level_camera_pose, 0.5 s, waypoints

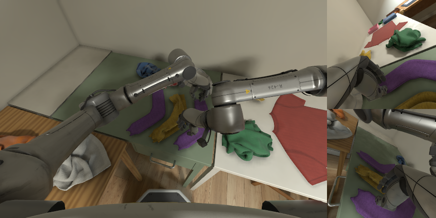R 96 535 283, 0 100 0, -63 0 77, 17, tips 16 34 133, 25 68 135, 6 68 135, -12 69 131. L 169 534 460, 0 100 0, -100 0 -1, 12, tips 17 -38 132, 24 -65 134, 6 -68 135, -11 -70 131. Base. Head 0 53. Camera 1390, 0 80 59, 100 0 0
R524634321500600500437500577017t500500500i500500500m500500500r500500500 L542633365500600500400500499012t500500500i500500500m500500500r500500500 B500500500 E500500

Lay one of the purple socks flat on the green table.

R529645319500600500437500577020t500498500i500502500 L550645363500600500400500499020t499506502i500496501m500499500
